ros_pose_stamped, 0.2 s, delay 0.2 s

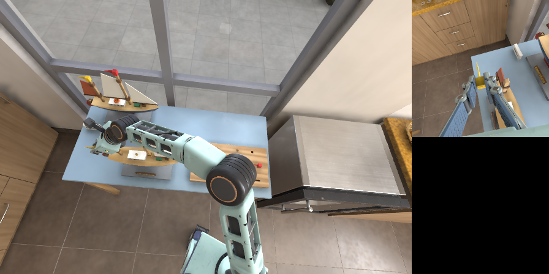R 176 692 344, -25 60 -76, 92 39 0, 18. Base. Camera 102 232 1076, 41 12 -91, 45 -89 8
pose: {position: {x: 0.1757, y: 0.6918, z: 0.3440}, orientation: {x: -0.519, y: -0.781, z: -0.191, w: 0.290}}
gripper: {position: 0.0184}
base: {forward: 0.0000, left: 0.0000, turn_left: 0.000}

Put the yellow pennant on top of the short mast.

pose: {position: {x: 0.1758, y: 0.6951, z: 0.3381}, orientation: {x: -0.520, y: -0.780, z: -0.193, w: 0.290}}
gripper: {position: 0.0004}
base: {forward: 0.0001, left: -0.0002, turn_left: 0.000}
